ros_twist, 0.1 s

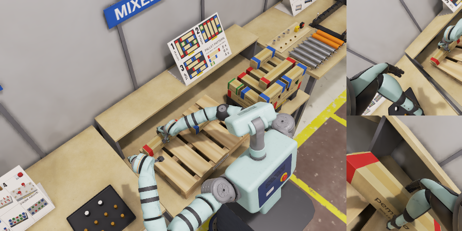R 642 101 152, 0 0 -100, 100 3 0, 76, tips 12 -6 104, 17 83 105, 4 83 105. L 396 400 495, 0 0 -100, -100 0 0, 81, tips 13 10 103, 18 -89 104, 3 -90 105. Base. Camera -233 619 1674, 50 -35 -80, -67 -74 -9

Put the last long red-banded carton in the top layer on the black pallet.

right_twist: {linear: {x: 0.000, y: 0.000, z: 0.000}, angular: {x: 0.00, y: 0.00, z: 0.00}}
right_gripper: {position: 0.069}
right_thumb: {thumb_x: -0.001, thumb_y: 0.060, thumb_z: 0.000}
right_index: {index_x: 0.001, index_y: -0.059, index_z: 0.000}
right_middle: {middle_x: 0.000, middle_y: -0.052, middle_z: 0.000}
left_twist: {linear: {x: 0.000, y: 0.000, z: 0.000}, angular: {x: 0.00, y: 0.00, z: 0.00}}
left_gripper: {position: 0.081}
left_thumb: {thumb_x: 0.000, thumb_y: 0.000, thumb_z: 0.000}
left_index: {index_x: 0.000, index_y: 0.000, index_z: 0.000}
left_middle: {middle_x: 0.000, middle_y: 0.000, middle_z: 0.000}
cmd_vel: {linear: {x: 0.000, y: 0.000}, angular: {z: 0.00}}
